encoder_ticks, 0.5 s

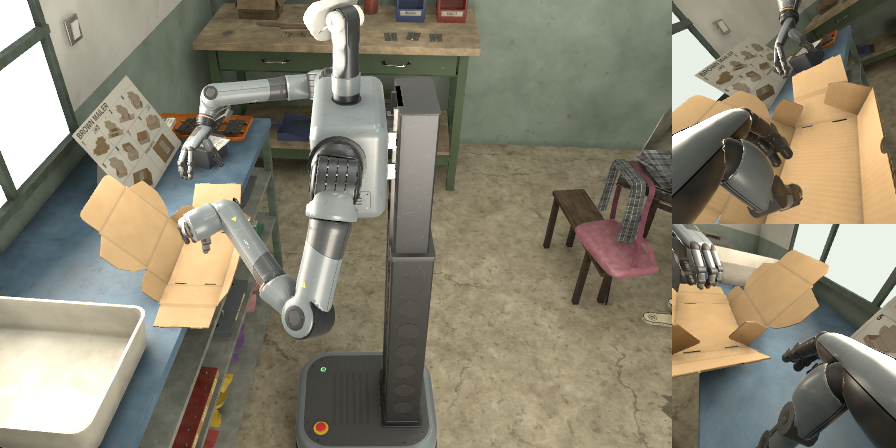R joints 8 67 -11 95 107 -66 -34, 503 -350 940, -20 31 -93, 73 68 7, 96, tips 17 -13 122, 29 106 123, 6 107 125, -18 107 121. L joints 8 34 -37 128 39 -61 -3, 444 12 938, 5 -19 -98, -53 83 -19, 32, tips 17 -23 123, 26 -71 125, 6 -71 125, -15 -72 121. Torso joints 727. Base. Camera 38 1290 1981, 3 -79 -61, -100 -2 -2
2140,2813,1928,3132,3271,1292,1664,96,17,-13,122,29,106,123,6,107,125,-18,107,121,2136,2433,1624,3508,2496,1351,2009,32,17,-23,123,26,-71,125,6,-71,125,-15,-72,121,727,0,0,2048

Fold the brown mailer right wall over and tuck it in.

2180,2726,1924,2997,3340,1284,1744,96,17,-13,122,29,106,124,6,107,125,-18,107,121,1921,2356,1602,3603,2174,1416,2185,33,17,-22,124,26,-71,125,6,-71,125,-15,-72,121,727,0,0,2048
